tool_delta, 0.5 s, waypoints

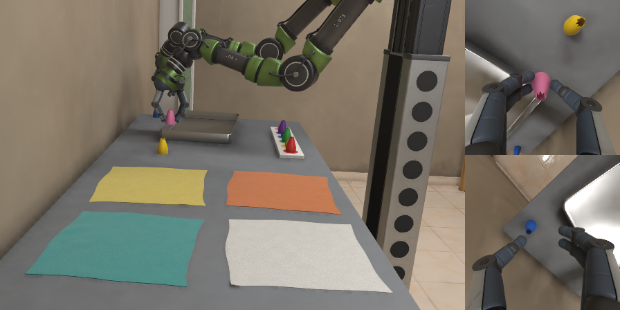R -252 289 1842, 0 100 -1, 82 -1 -57, 50, tips 0 -34 145, 12 33 146, -12 33 146. L -183 307 1448, -1 100 0, -90 -1 -43, 25, tips 0 20 146, 12 -20 147, -12 -23 147. Base. Camera 397, 1 28 96, 100 -5 0

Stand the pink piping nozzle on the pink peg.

R500500500t500500500i500499500m500499500 L477291499501500520485t500497499i500503499m500503499
